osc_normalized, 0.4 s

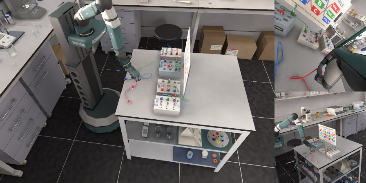R 526 -114 90, -1 0 -100, 96 -27 -1, 0, tips 17 37 106, 20 49 107, 7 45 63. Base. Camera 1007 -1030 1173, -30 58 -76, 91 41 -5

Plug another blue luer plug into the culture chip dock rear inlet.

[0.118, -0.086, -0.228, -0.001, 0.006, -0.028, 0.99, 0.000, 0.000, 0.000, 0.000, 0.000, 0.000, 0.000, 0.000, 0.000, 0.000, 0.000, 0.000]
